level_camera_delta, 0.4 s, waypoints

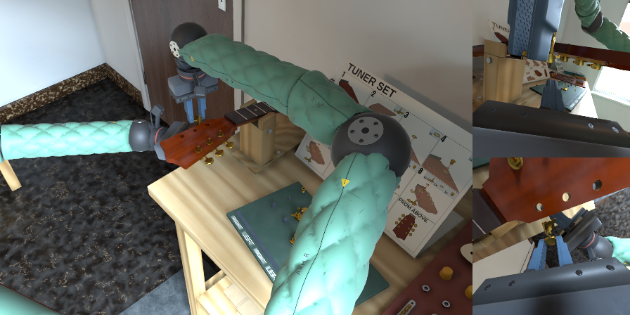R -108 728 872, 0 100 -1, -87 -1 -49, 21. L -84 784 818, 90 -19 -40, -41 0 -91, 0. Base. Camera 1719, -1 71 70, 100 1 0

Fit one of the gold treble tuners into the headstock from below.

R515525479500500500479 L500500499 B500500501
